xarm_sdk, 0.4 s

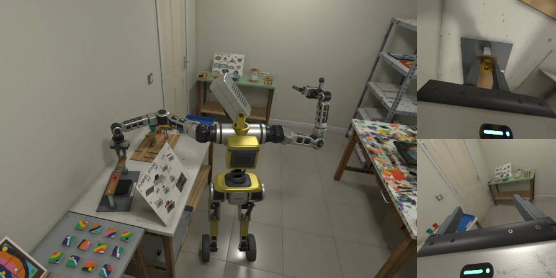R 361 -441 1326, 94 33 -9, 31 -94 -13, 110. L 100 743 936, 0 0 -100, -9 -100 0, 27. Base. Camera -1187 247 1929, 83 -4 -55, -3 -100 3
right.set_servo_cartesian([360.6, -441.3, 1326.0, -124.9, -80.5, -36.3])
right.set_gripper_position(850)
left.set_servo_cartesian([99.8, 743.3, 936.1, -179.8, 0.2, -5.1])
left.set_gripper_position(211)
base.move(0.0, 0.0, 0.0)

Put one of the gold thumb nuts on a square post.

right.set_servo_cartesian([360.6, -441.3, 1325.9, -124.8, -80.5, -36.3])
left.set_servo_cartesian([99.7, 743.2, 936.1, -179.9, 0.2, -22.4])
left.set_gripper_position(296)
